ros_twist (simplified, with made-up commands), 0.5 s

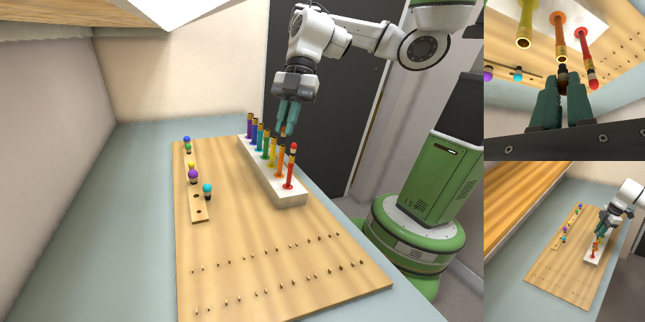R 799 101 1101, 33 33 -88, -70 71 0, 13. Camera 1030 531 1293, -24 -83 -51, -96 28 1

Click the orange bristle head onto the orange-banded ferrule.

twist: {linear: {x: -0.001, y: 0.001, z: -0.021}, angular: {x: 0.00, y: 0.00, z: 0.00}}
gripper: {position: 0.000}
